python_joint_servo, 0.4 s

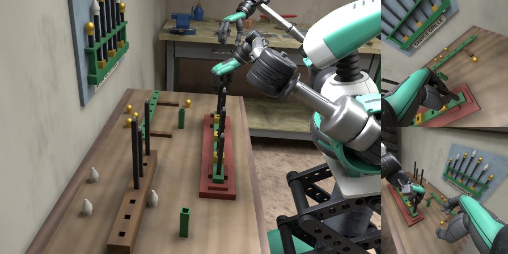R joints 102 100 -54 99 135 -82 -16, 426 -395 278, 2 42 -91, 84 49 24, 43, tips 15 18 124, 24 75 126, 6 76 125, -10 41 66, -21 39 60. L joints 132 -10 -91 85 78 -92 97, 456 -196 150, 1 1 -100, -100 -5 -1, 2, tips 15 -34 124, 16 -56 126, 7 -45 63, -10 -43 56, -22 -42 50. Torso joints 129. Base. Camera 497 935 615, 5 -88 -48, -100 -8 5
right.servo_j([1.789, 1.743, -0.938, 1.720, 2.361, -1.428, -0.280])
right.gripper.move(0.043)
right.move_thumb(0.015, 0.018, 0.124)
right.move_index(0.024, 0.075, 0.126)
right.move_middle(0.006, 0.076, 0.125)
right.move_ring(-0.010, 0.041, 0.066)
right.move_little(-0.021, 0.039, 0.060)
left.servo_j([2.296, -0.174, -1.588, 1.486, 1.362, -1.611, 1.691])
left.gripper.move(0.002)
left.move_thumb(0.015, -0.034, 0.124)
left.move_index(0.016, -0.056, 0.126)
left.move_middle(0.007, -0.045, 0.063)
left.move_ring(-0.010, -0.043, 0.056)
left.move_little(-0.022, -0.042, 0.050)
torso.move(0.129)
base.move(0.000, 0.000, 0.000)

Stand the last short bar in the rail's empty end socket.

right.move_index(0.024, 0.076, 0.126)
right.move_ring(-0.010, 0.041, 0.065)
left.servo_j([2.266, -0.111, -1.602, 1.599, 1.310, -1.562, 1.782])
left.gripper.move(0.000)
left.move_thumb(0.016, -0.042, 0.122)
left.move_index(0.017, -0.049, 0.123)
left.move_middle(0.007, -0.045, 0.062)
left.move_little(-0.021, -0.041, 0.051)
